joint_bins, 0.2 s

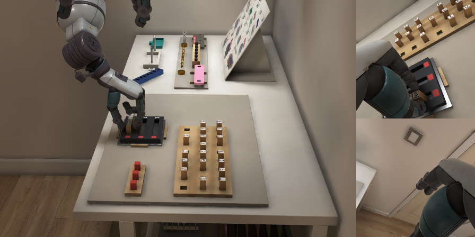R joints 99 50 -64 114 -114 94 -123, 669 -182 522, 0 0 -100, 100 0 0, 119, tips 21 -14 152, 30 130 154, 6 130 155. L joints 94 60 -122 122 21 -65 106, 554 280 58, 1 1 -100, -96 -27 -1, 10, tips 21 -37 153, 23 -80 155, 9 -55 91. Torso joints 551. Camera 984 -1036 768, -19 87 -45, 98 21 -1

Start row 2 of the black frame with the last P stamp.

128 128 128 128 128 128 128 255 128 128 128 128 128 128 128 128 128 132 130 129 132 132 126 125 21 128 128 128 128 128 128 128 128 129 128
